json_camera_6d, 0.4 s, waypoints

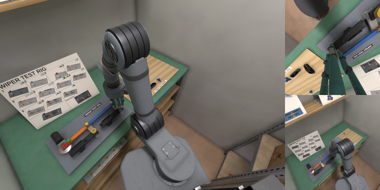R -137 67 757, 0 61 79, -63 61 -48, 36. Camera 732, 0 -61 -79
{"arm": {"position": [-0.137, 0.067, 0.757], "rotation": [0.775, 0.501, -0.386, -0.632, 0.611, -0.477], "gripper": 0.036}}

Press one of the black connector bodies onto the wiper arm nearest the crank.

{"arm": {"position": [-0.115, 0.025, 0.756], "rotation": [0.863, 0.401, -0.306, -0.505, 0.682, -0.529], "gripper": 0.051}}
